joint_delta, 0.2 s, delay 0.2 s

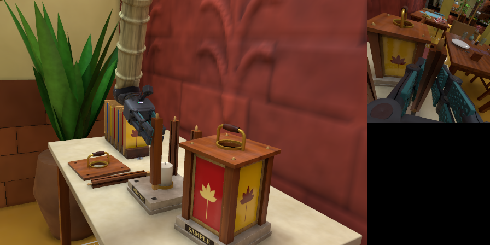R joints 122 -6 31 111 -70 -96 -5, 597 -142 986, -1 -94 -34, -100 1 0, 23. Torso joints 689. Base. Camera 223 -915 1233, 50 83 -24, 86 -51 5

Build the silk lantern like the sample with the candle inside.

R483492491494497510509477 B500500500
